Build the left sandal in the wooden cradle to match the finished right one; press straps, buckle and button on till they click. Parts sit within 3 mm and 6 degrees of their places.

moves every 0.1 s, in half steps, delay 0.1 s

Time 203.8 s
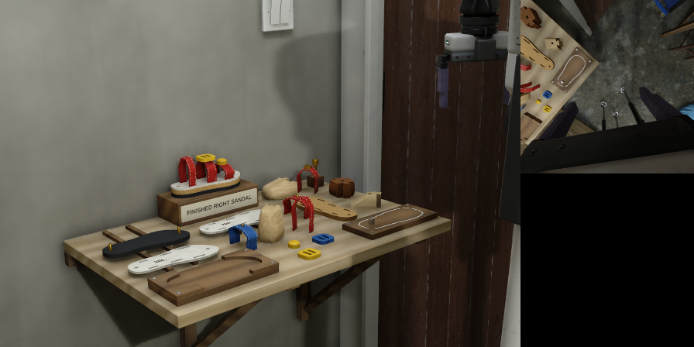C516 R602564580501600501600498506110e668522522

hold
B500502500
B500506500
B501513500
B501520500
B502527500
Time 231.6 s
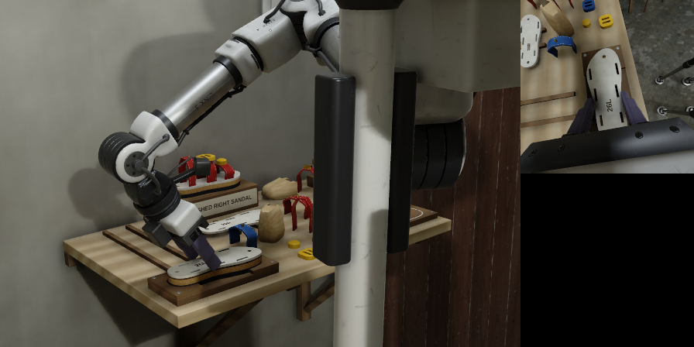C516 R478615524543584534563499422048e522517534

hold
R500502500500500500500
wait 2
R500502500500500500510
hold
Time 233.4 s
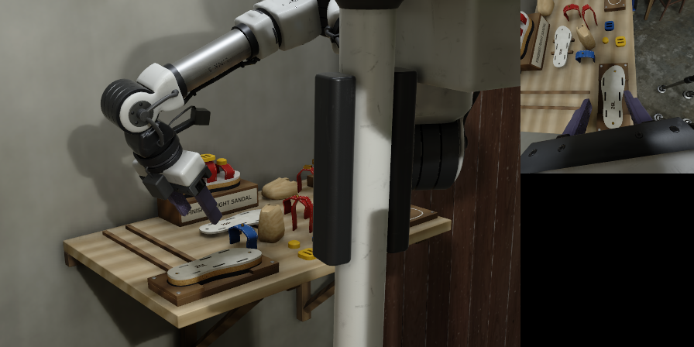C516 R477594525533584544580499440058e535515536

R496480501500458500500e528488497
R496480501500460500500e531512505
R494480503500460500500e537524511
R494482503500460500500e538516507
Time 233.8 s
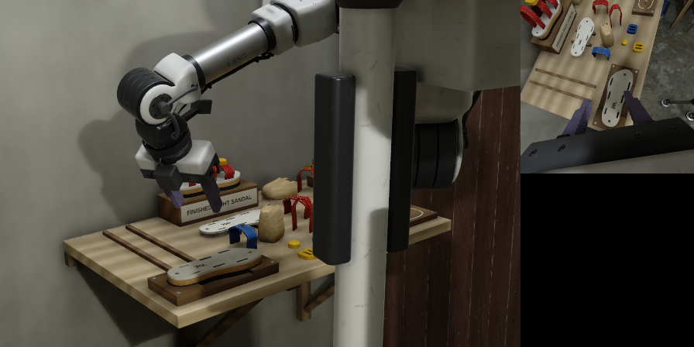C516 R476590525520584551594499465058e541516537

R494480500500460500500e537500500
R494480500501462501500
R494484500501468501500
R497490500500476500500
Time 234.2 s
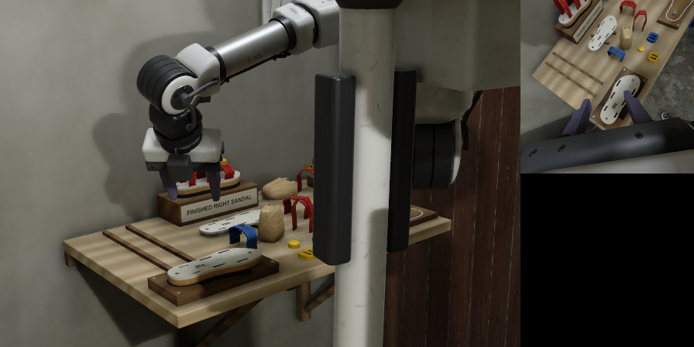C516 R475586525503584555600500494058e549516537

R497494500500484500500
hold
hold
hold
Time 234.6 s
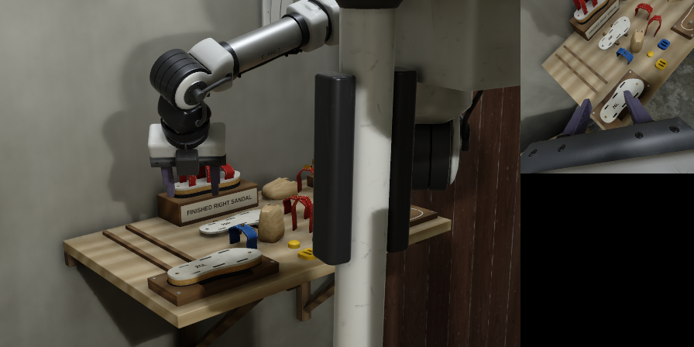C516 R474585525499584555600500501058e551516536

B500499500
B500497500
B501493500
B501490500
B501486500
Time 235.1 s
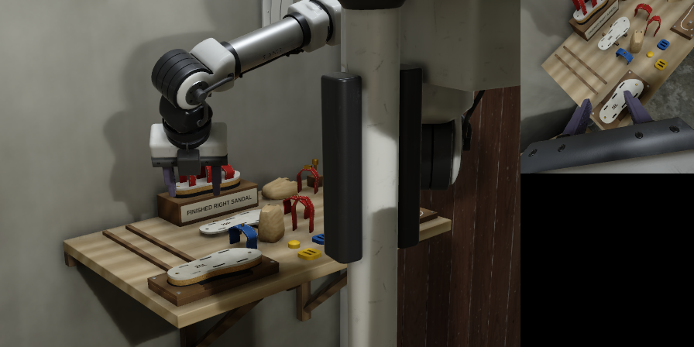C516 R476585526499583555600500501058e553516538

B502483500
B502479500
B503476500
B503473499
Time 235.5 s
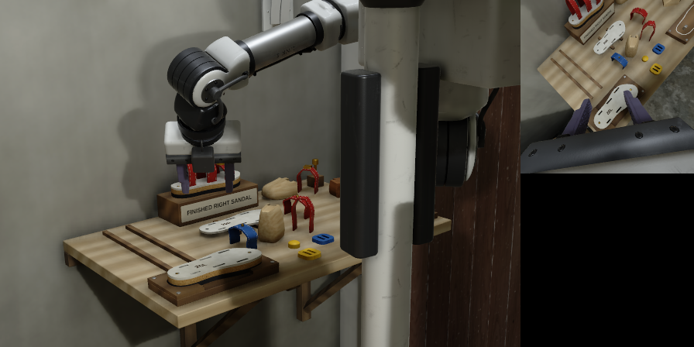C516 R482585530499584555600500501058e559516542

B503470499
B503467500
B504464500
B504462500
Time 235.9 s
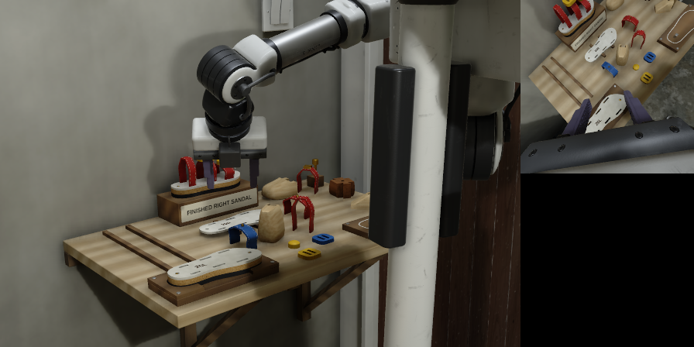C516 R492585536500584555600500501058e571516549

B504460499
B504458500
B505456500
B505455500
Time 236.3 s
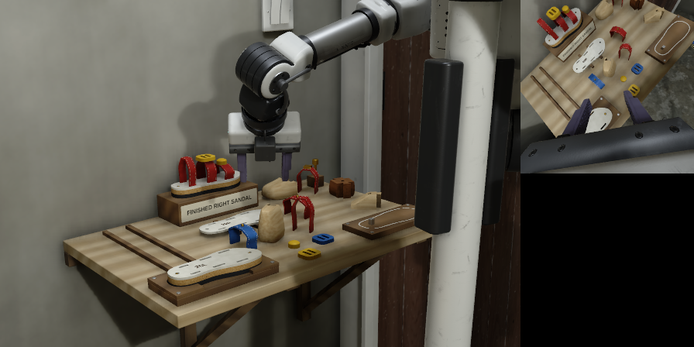C516 R506585545500584555600500501058e585516557

B505453499
B505452499
B505451500
B505451500
